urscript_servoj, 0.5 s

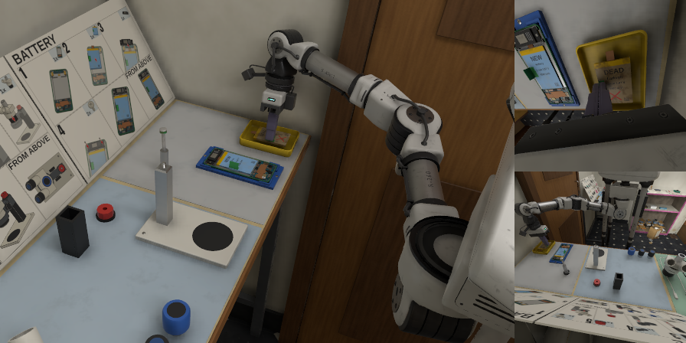R joints 72 100 -89 59 -71 101 -23, 713 -389 898, -6 20 -98, 21 -96 -21, 0. Torso joints 530. Base. Camera 281 561 1577, 34 -72 -61, -86 -50 10
servoj([1.2541, 1.7513, -1.5605, 1.0378, -1.2336, 1.7689, -0.4002])
rq_move(255)
set_torso([0.530])
set_base([0.000, 0.000, 0.0000])

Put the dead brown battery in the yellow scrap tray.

servoj([1.2586, 1.7344, -1.5694, 1.0504, -1.2440, 1.7492, -0.3982])
set_base([0.000, 0.000, -0.0001])
